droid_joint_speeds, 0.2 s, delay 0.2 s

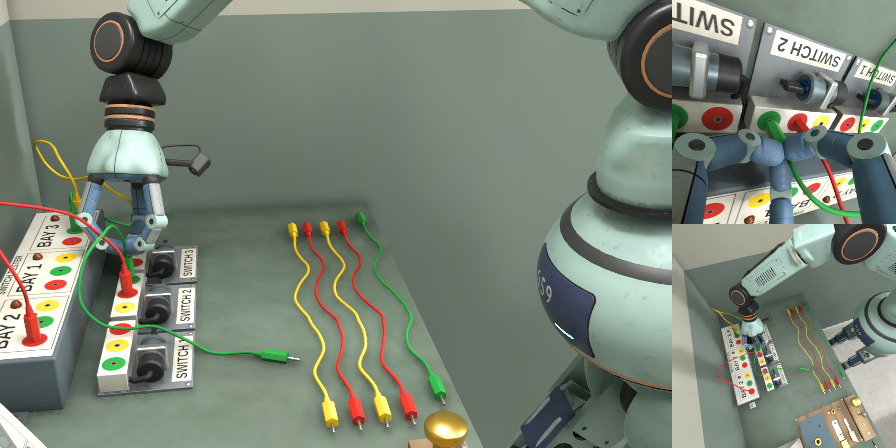R joints 19 49 75 34 57 -117, 579 -96 63, 9 42 -91, 20 88 43, 1, tips 0 -9 130, 8 2 133, -9 2 133. Torso joints 273. Base. Camera 455 749 483, -14 -90 -42, -99 15 0

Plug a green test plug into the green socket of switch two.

[-0.01, 0.08, -0.02, 0.02, -0.05, -0.03, 1.00, 0.000, 0.013, -0.005, -0.010, -0.006, -0.010, 0.010, -0.006, -0.007, 0.000, 0.000, 0.000, 0.00]
